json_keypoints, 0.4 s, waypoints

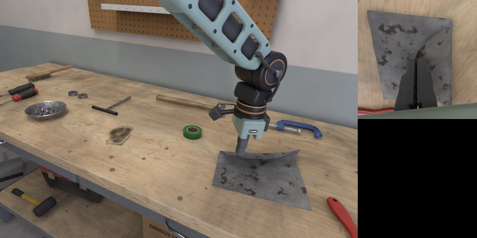R 743 154 42, 0 0 -100, 33 94 0, 1. Camera 441 -188 369, 32 82 -47, 94 -33 5
{"arm": {"points": [742.5, 153.3, 161.6, 739.5, 143.5, 41.6, 746.6, 163.7, 41.7]}}

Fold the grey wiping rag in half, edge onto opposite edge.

{"arm": {"points": [683.5, 125.4, 170.7, 677.5, 117.4, 50.7, 690.0, 133.0, 50.7]}}
